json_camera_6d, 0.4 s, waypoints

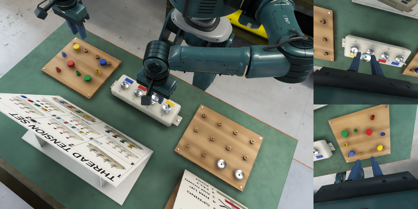R -280 -259 736, -3 43 90, -85 -48 20, 30. L -3 -25 679, -2 43 90, -85 -48 21, 29. Base. Camera 706, 3 -44 -90
{"right": {"position": [-0.280, -0.259, 0.736], "rotation": [-0.522, 0.762, -0.384, -0.853, -0.481, 0.204], "gripper": 0.030}, "left": {"position": [-0.003, -0.025, 0.679], "rotation": [-0.524, 0.765, -0.375, -0.851, -0.481, 0.210], "gripper": 0.029}, "base": [0.000, 0.000, 0.000]}

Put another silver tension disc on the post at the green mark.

{"right": {"position": [-0.279, -0.259, 0.736], "rotation": [-0.530, 0.757, -0.382, -0.848, -0.487, 0.210], "gripper": 0.030}, "left": {"position": [-0.016, -0.036, 0.689], "rotation": [-0.519, 0.768, -0.375, -0.854, -0.480, 0.200], "gripper": 0.020}, "base": [-0.001, 0.000, 0.000]}
